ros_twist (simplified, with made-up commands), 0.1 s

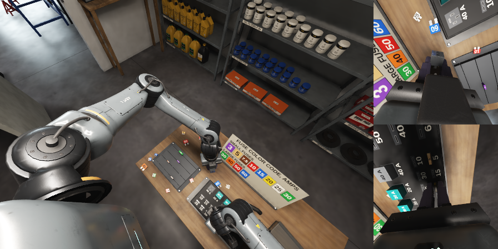R 279 -42 61, 0 -1 -100, -98 -19 0, 14. L 415 149 75, 4 -22 -97, -89 43 -13, 27. Base. Camera 196 55 893, 26 40 -88, 84 -55 0

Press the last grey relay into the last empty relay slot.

right_twist: {linear: {x: 0.000, y: 0.000, z: 0.011}, angular: {x: 0.00, y: 0.00, z: 0.00}}
right_gripper: {position: 0.014}
left_twist: {linear: {x: -0.102, y: -0.032, z: 0.048}, angular: {x: -0.83, y: 0.14, z: 0.85}}
left_gripper: {position: 0.017}
cmd_vel: {linear: {x: 0.000, y: 0.000}, angular: {z: 0.00}}
